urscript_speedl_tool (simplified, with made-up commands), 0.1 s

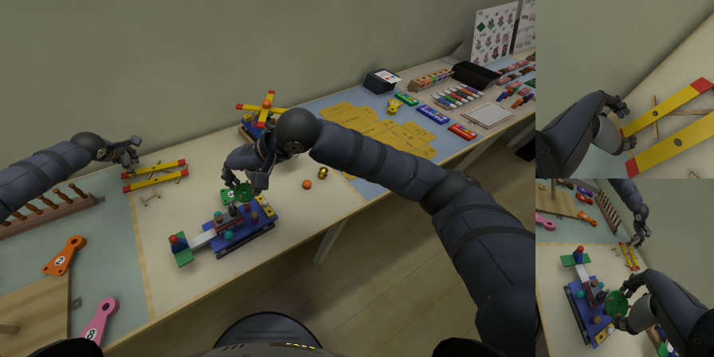R -56 423 311, -1 100 0, -91 -1 42, 44, tips 15 15 124, 24 77 126, 6 72 124, -10 41 58, -22 41 53. L -475 576 512, 0 100 0, 32 1 -95, 42, tips 15 -19 124, 24 -75 125, 6 -75 125, -10 -40 66, -21 -39 59. Base. Head 0 52. Camera 622, 0 78 62, 100 0 0

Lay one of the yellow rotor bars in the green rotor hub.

right: speedl(in_tool([0.062, 0.084, 0.026, -0.03, 0.02, -0.14]), a=5)
right: rq_move(178)
right: set_thumb([0.000, 0.000, 0.000])
right: set_index([0.000, 0.000, 0.000])
right: set_middle([0.000, 0.000, 0.000])
right: set_ring([0.000, 0.000, 0.000])
right: set_little([0.000, 0.000, 0.000])
left: speedl(in_tool([0.000, 0.000, 0.000, 0.00, 0.00, 0.00]), a=5)
left: rq_move(145)
left: set_thumb([0.000, 0.000, 0.000])
left: set_index([0.000, 0.000, 0.000])
left: set_middle([0.000, 0.000, 0.000])
left: set_ring([0.000, 0.000, 0.000])
left: set_little([0.000, 0.000, 0.000])
set_base([0.000, 0.000, 0.00])
set_head([0.00, 0.00])
